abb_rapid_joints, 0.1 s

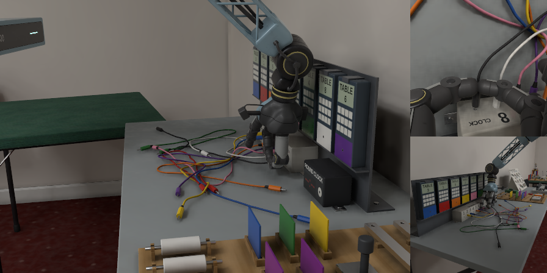R joints 29 75 35 73 -28 51 -96, 812 -49 26, -13 25 -96, -19 94 28, 0, tips 0 -12 159, 30 94 176, 0 8 161, -30 95 177. Torso joints 627. Base. Camera 705 -1193 411, -5 96 -27, 100 4 -3
MoveAbsJ [28.6,74.8,35.3,73.4,-28.1,51.5,-95.5], vmax, fine, tool0;
g_MoveTo 0.0;
Set_thumb [0.0,-12.5,158.6];
Set_index [30.3,94.4,176.3];
Set_middle [0.0,7.7,160.9];
Set_ring [-30.3,94.5,176.6];
Set_torso [626.8];
Set_base [0.0,0.0,0.0];

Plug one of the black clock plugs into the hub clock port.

MoveAbsJ [28.5,74.9,35.4,72.8,-28.1,51.7,-95.7], vmax, fine, tool0;
Set_thumb [0.0,7.5,144.6];
Set_index [30.3,94.3,176.4];
Set_middle [0.0,-23.3,137.0];
Set_ring [-30.3,93.9,176.7];
Set_base [0.1,0.0,0.0];
